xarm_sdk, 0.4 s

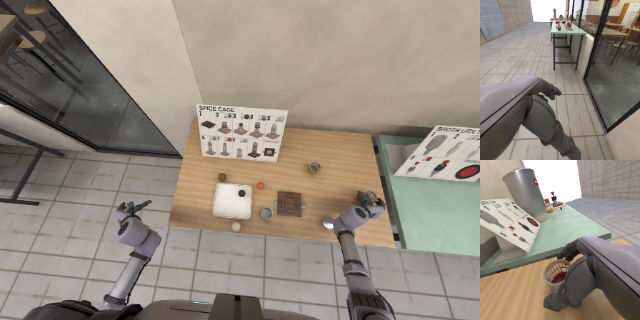R 395 -613 57, 72 -30 -62, -38 -92 0, 73, tips 15 3 124, 24 91 126, 5 91 125, -11 40 66, -27 38 60. L 259 476 114, 57 6 -82, 24 -97 10, 96, tips 15 12 123, 26 -105 124, 5 -106 125, -16 -106 122, -40 -102 103. Base. Camera 216 5 878, 36 3 -93, 9 -100 0
right.set_servo_cartesian([394.7, -612.8, 57.4, -179.9, -51.6, -22.5])
right.set_gripper_position(642)
right.move_thumb(15.1, 3.1, 124.5)
right.move_index(24.5, 90.7, 125.7)
right.move_middle(5.0, 90.6, 125.3)
right.move_ring(-11.3, 40.0, 66.2)
right.move_little(-27.1, 37.8, 59.8)
left.set_servo_cartesian([258.7, 475.7, 114.1, 173.3, -34.7, 17.5])
left.set_gripper_position(850)
left.move_thumb(15.0, 12.0, 123.1)
left.move_index(25.9, -105.4, 124.4)
left.move_middle(5.0, -106.2, 125.3)
left.move_ring(-16.1, -106.4, 121.7)
left.move_little(-39.7, -102.0, 103.2)
base.move(0.0, 0.0, 0.0)

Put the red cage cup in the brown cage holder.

right.set_servo_cartesian([393.8, -612.7, 56.5, -179.9, -51.5, -22.6])
right.set_gripper_position(567)
right.move_thumb(15.1, 8.1, 124.5)
right.move_index(24.5, 87.7, 125.7)
right.move_middle(5.0, 85.3, 125.3)
right.move_ring(-11.3, 40.6, 66.3)
right.move_little(-27.1, 37.3, 59.7)
left.set_servo_cartesian([258.2, 475.8, 113.9, 173.3, -34.6, 17.5])
base.move(0.0, -0.1, 0.0)
